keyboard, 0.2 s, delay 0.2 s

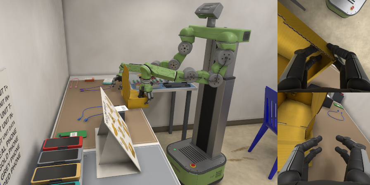R -159 607 1734, -13 46 -88, -91 -40 -8, 36, tips 18 -11 147, 18 41 146, -18 41 147, -18 -13 146. L 66 625 1451, 0 100 0, 81 0 -59, 4, tips 19 14 144, 18 -6 141, -18 -12 144, -18 13 144. Base. Camera 1464, 1 35 93, 100 -3 0

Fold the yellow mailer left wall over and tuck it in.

R> a3 s1 i2 q3 j7 x18 index 0 -7 0 middle 0 -7 0 L> x4 index 1 1 -1 ring 1 0 1
